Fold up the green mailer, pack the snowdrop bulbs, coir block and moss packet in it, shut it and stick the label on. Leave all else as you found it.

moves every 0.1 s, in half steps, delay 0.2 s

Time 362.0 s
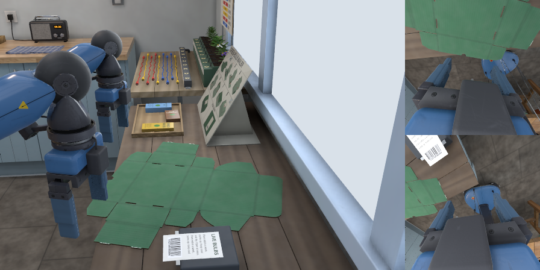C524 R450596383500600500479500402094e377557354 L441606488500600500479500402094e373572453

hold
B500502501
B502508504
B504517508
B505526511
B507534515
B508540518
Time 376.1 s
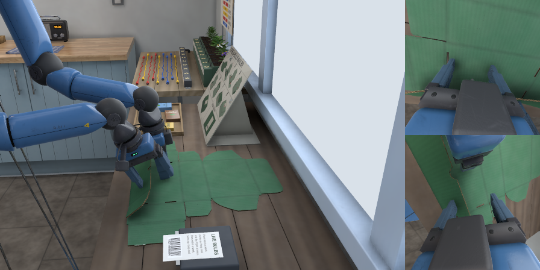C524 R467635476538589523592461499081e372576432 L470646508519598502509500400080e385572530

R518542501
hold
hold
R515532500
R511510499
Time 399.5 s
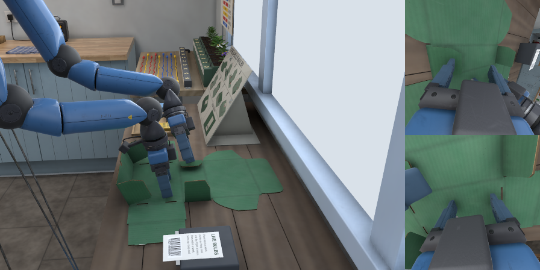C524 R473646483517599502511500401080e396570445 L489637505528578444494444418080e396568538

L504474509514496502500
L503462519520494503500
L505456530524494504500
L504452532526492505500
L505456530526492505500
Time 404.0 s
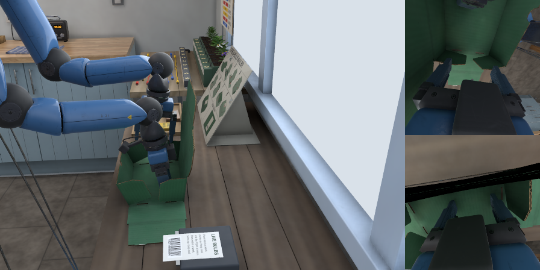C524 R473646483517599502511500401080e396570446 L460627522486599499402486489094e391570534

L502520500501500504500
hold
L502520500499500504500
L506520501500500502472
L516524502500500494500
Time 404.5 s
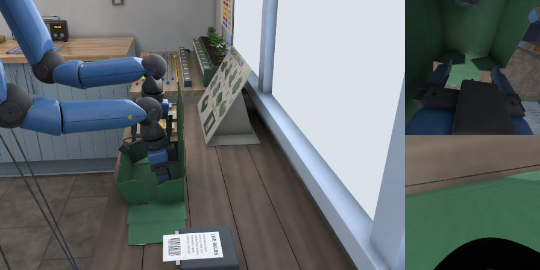C524 R473646483517599502511500401080e396570446 L459628522491600499401491489094e386572534

L525526500502500486500
L519528499501500488500
L509524498500500492500
L504520499
hold
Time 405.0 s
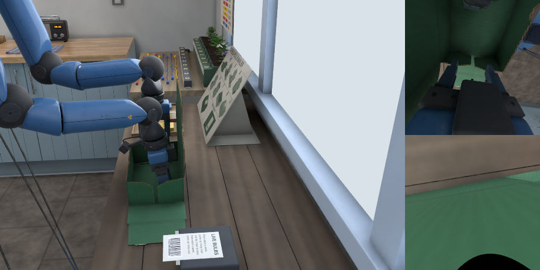C524 R473646483517599502511500401080e396570446 L462629522500600501401500489065e385572534

L500520498
hold
hold
hold
R496494499
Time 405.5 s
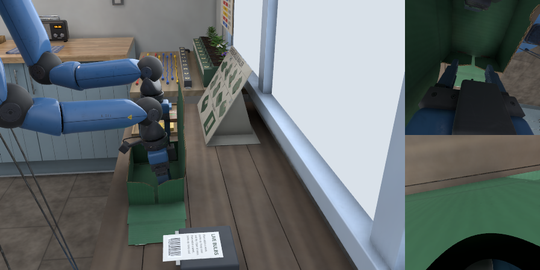C524 R473646483517599502511500401080e396570446 L462629522501600501401501489065e384572534

R490450498
R494410499
R492400492
R494422466501498502500
R500448434500498506500
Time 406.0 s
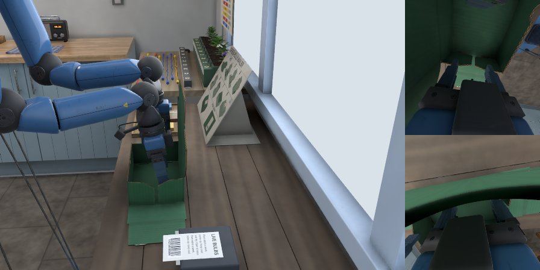C524 R471633483517599502511500401080e392572444 L462629522502600501401502489064e383573534

R504476410500498508500
R507492399502498509500
R506500396502498509500
R507504399500498508500
R507520407499498510500
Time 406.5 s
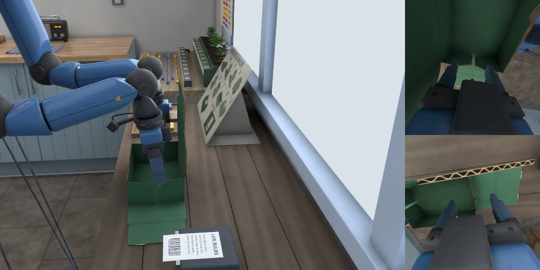C524 R471623462511599504513503401080e389573438 L462629522502600501401502489064e383573534

R506538419499498510500
R506556436500498508500
R506570452500498506500
R504576460500498508500
R505572466500498508500
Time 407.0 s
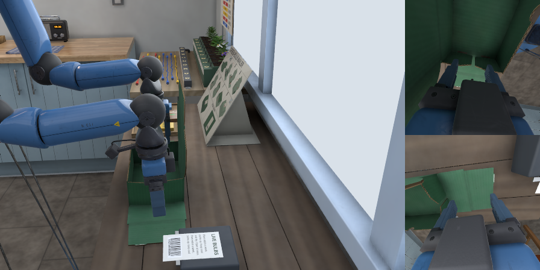C524 R472632440503600506515505401080e391573432 L462629522502600501401502489065e383573534

R505544481
R501516494
hold
hold
hold
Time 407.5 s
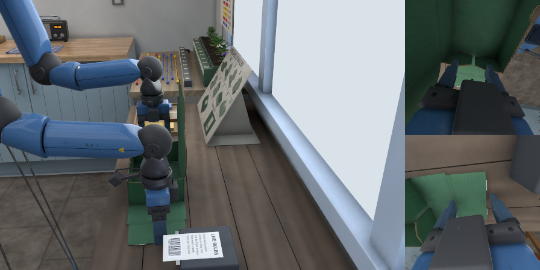C524 R472644434499600506516506401080e395572431 L462629522502600501401502489064e383573534

hold
R503512503
R501520504
R500516506
R502510507
R501506511
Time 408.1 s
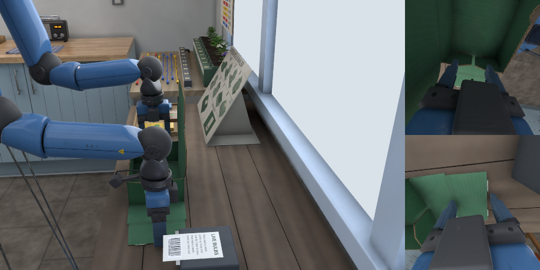C524 R472646434499600506516506401080e395572431 L462629522502600501401502489064e383573534

R503504513
R501504511
R502504507502500500500
R502502507504500493500
R502500507504500484500
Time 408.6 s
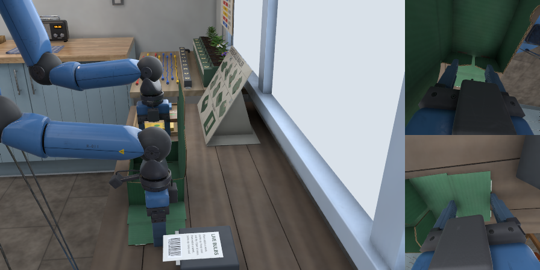C524 R472647436499600505516505401081e395572431 L462629522502600501401502489064e383573534

R502498507505500481500
R502498507505500481500
R504498507503508486500
R506498508504516493500
R506492508509510498500
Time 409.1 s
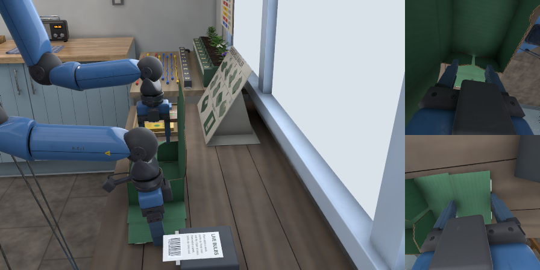C524 R472646436513599507515505401081e386574431 L462629522502600501401502489064e383573534

R502484509515502500500
R497472512515498491500
R492464515511496482500
R493454521508496475500
R495446528507498471500
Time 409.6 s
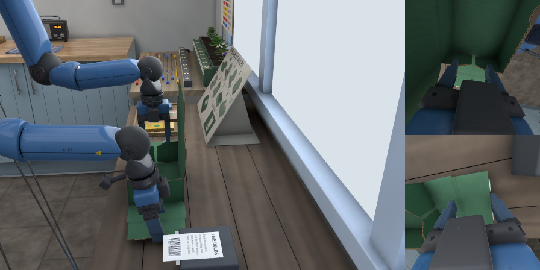C524 R472642436519597513509512401082e382575430 L463629522502600501401502489064e383573534

R496440540507498471500
R496436555505498472500
R497436569505500474500
R495440583504500478500
R495450594502500484500
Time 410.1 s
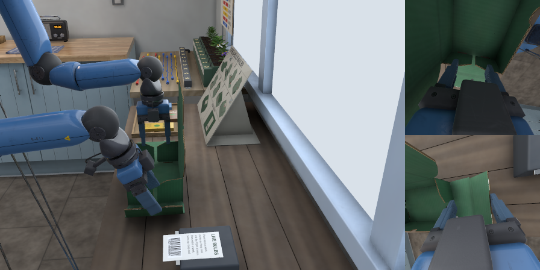C524 R470626444543588519515513402081e366576431 L463629521502600501401502489064e383573534

R495462600503500488500
R493480599
R494496597502498499500
R495510583
R497518567
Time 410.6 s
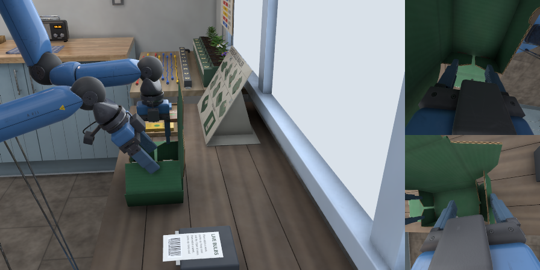C524 R468614469555581519516513402080e362576428 L462629522501600500401501489064e383573534

R500512539
R502504515
hold
hold
R523486460485506500485
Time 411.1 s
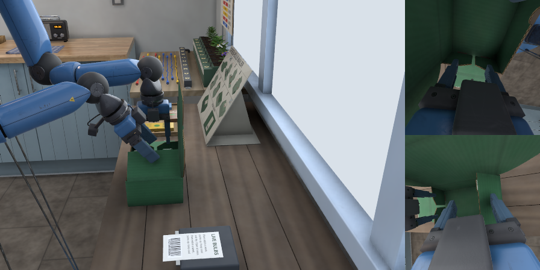C524 R466616483555581520516513402080e366576430 L462629522502600501401502489064e383573534

R541468420473510499500
R538466398482508499500
R524474389
R516486380
R517496376
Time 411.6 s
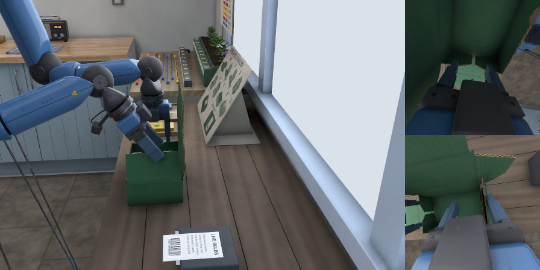C524 R472611469556582508512501401065e368576431 L462629522501600500401502489064e383573534

R517508378
R516518382
R515536394
R515550411
R510562445
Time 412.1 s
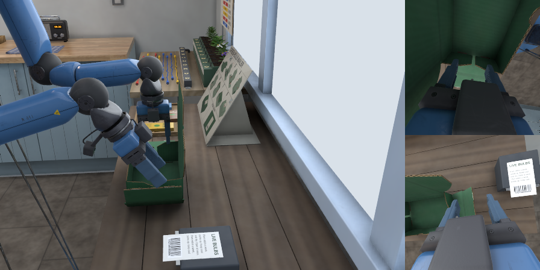C524 R475611436556582508512501401065e364576431 L463629522502600500401502489064e383573534

R504560484
R497526534
R496486571
R494464589
R493460593
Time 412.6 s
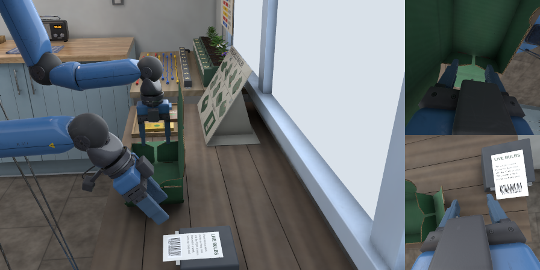C524 R476623427556582507512501401065e364576431 L463629522502600501401502489064e383573534

R494470597500500500500
R495486600
R496506598
R496522590
R496534571
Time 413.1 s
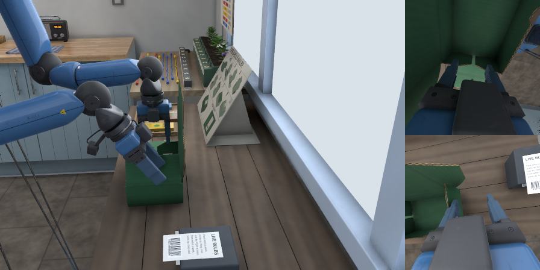C524 R474615452557582506511500401065e364576430 L463629522502600501401502489064e383573534

R498538549
R499538529
R501538513
R502540500
R503544495
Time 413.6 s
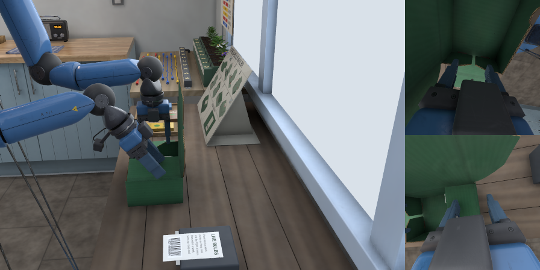C524 R472623468557582506511500401065e367576430 L463629522502600501401502489064e383573534

R503546486499500504500
R505544481499500506500
R504544484499500512500
R504542493498500516500
R504538499496500516500
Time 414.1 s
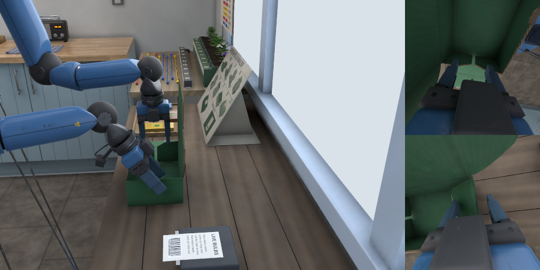C524 R472634466556583507511501401066e367576430 L463629522502600500401502489064e383573534

R503534503497500514500
R503520503498500510500
R504506501499500504500
R504502499
hold
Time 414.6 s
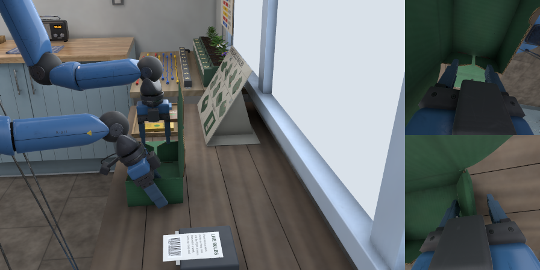C524 R472642466545589505511500401066e373576433 L463629522502600500401502489064e383573534

R504502501500500500460
R504500501500500500460
R504502501500500500460
hold
R502502499500500502460
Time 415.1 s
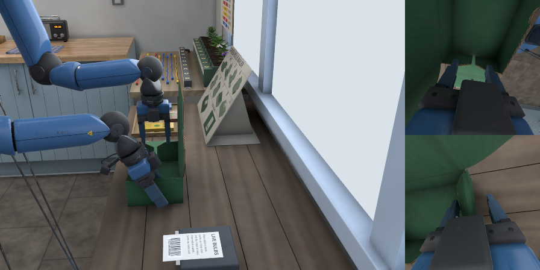C524 R472642466545589506511501401066e373576433 L463629522502600500401502489064e383573534

R502500499498500501460
R501502494498500500467
hold
R502506499
hold
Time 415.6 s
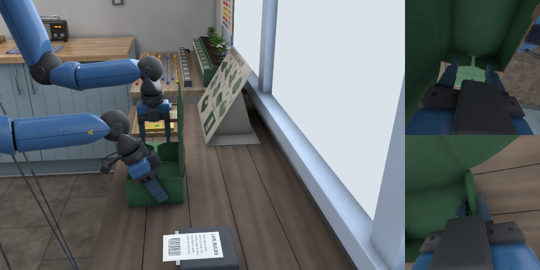C524 R472642466545589507511502401022e373576433 L463629522502600500401502489065e383573534

hold
R502504500
R502504499
R503504497
R503504495
